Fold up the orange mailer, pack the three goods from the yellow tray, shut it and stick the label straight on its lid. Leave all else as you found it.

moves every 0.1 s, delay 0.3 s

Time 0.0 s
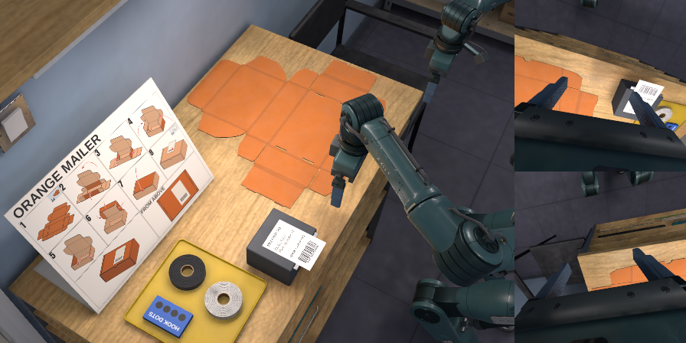C554 R609761506500600501454500411110e666718554 L544748422501600501453501412110e580704356

hold
B503502499
B511509497
B521517494
B529524491
B534528489
B536529489
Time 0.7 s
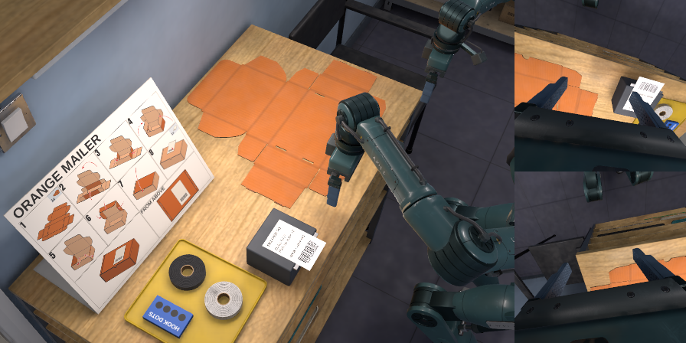C554 R608760506500600501454500411110e664718554 L542748422501600500453501412110e578704356

B535527490
B529524491
B521518493
B511509496
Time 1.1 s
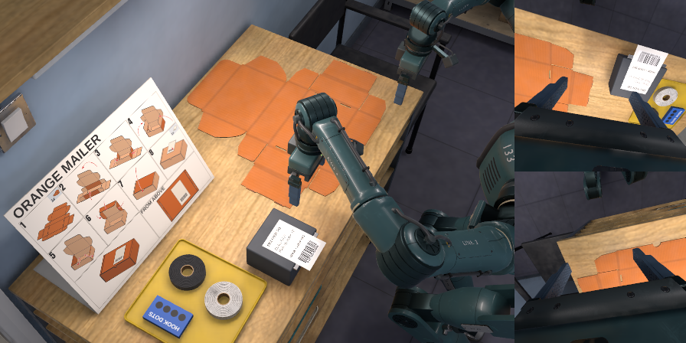C554 R591761504500600501451500413110e650718550 L523748423501600501450501413110e557704356

hold
hold
hold
hold
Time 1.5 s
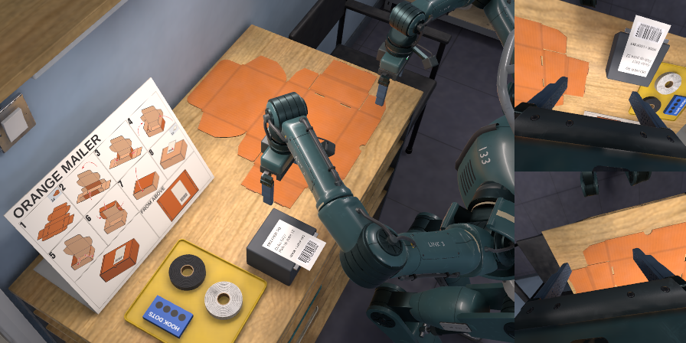C554 R580761503500600501449501414110e640718549 L510748423501600501449501414110e543704356

hold
hold
R500498500 L500498500
R500493500e500493500 L500493500e500493500
R500486500e500485500 L500486500e500485500
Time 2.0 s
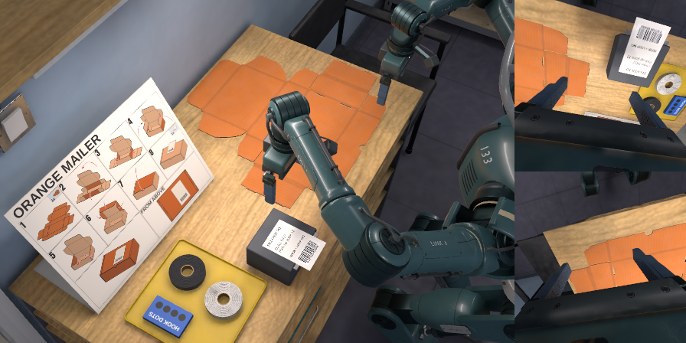C554 R581761504500600501449500414110e641718549 L511748424501600500449501414110e544704356

R500479500e500480500 L500479500e500480500
R500475500e500478499 L500475500e500478501
R500475500e500478499 L500475500e500478501
R500479500e500480500 L500479500e500480500
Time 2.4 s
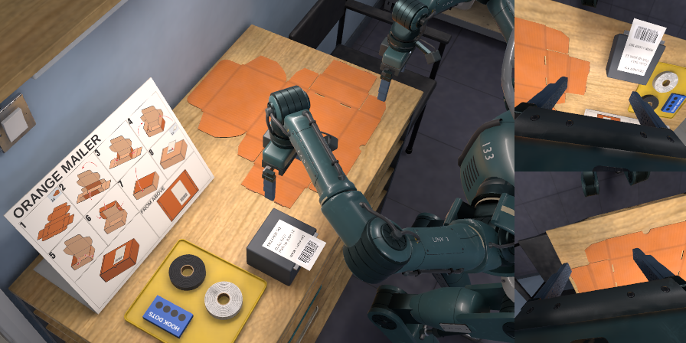C554 R581756504500600501449500414110e640714549 L511743424501600501449501414110e544701356

R500481500e500480500 L500482500e500480500
R500481500e500480500 L500481500e500480500
R500480500e500480500 L500479500e500480500
R500481500e500481500 L500481500e500481500
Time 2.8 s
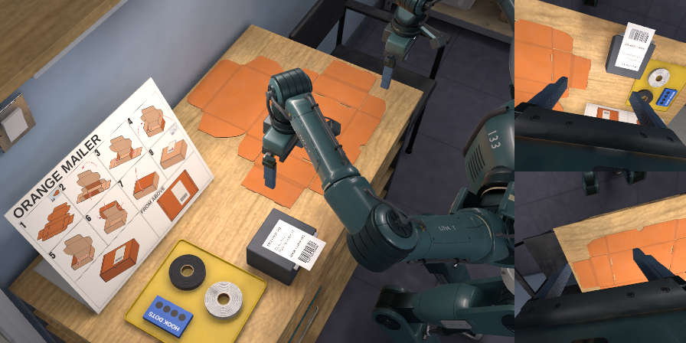C554 R581745504500600501449500414110e640705548 L511733424501600501448501414110e544691356

R500481500e500481500 L500482500e500481500
R500482500e500481500 L500482500e500481500
R500487500e500483501 L500487500e499483499
R500495500e500491501 L500495500e499490499
